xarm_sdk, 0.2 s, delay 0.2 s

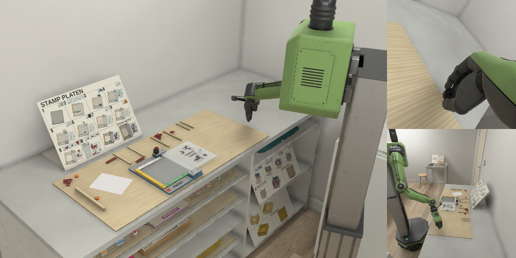R 350 -627 83, -1 -11 -99, 18 -98 10, 18, tips 15 29 124, 23 61 125, 7 63 125, -10 43 56. Base. Camera -25 1241 1067, 29 -82 -49, -94 -34 2
arm.set_servo_cartesian([349.8, -627.0, 83.1, 174.0, 1.6, 10.3])
arm.set_gripper_position(163)
arm.move_thumb(14.6, 28.9, 124.3)
arm.move_index(23.3, 61.4, 125.3)
arm.move_middle(6.6, 63.3, 124.9)
arm.move_ring(-9.8, 42.8, 56.2)
base.move(0.0, 0.0, 0.0)

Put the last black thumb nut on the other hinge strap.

arm.set_servo_cartesian([315.9, -601.0, 94.4, 172.1, 4.1, 33.4])
arm.set_gripper_position(33)
arm.move_thumb(16.5, 43.6, 120.2)
arm.move_index(22.6, 54.3, 123.6)
arm.move_middle(6.2, 57.1, 122.7)
arm.move_ring(-9.8, 42.3, 56.3)
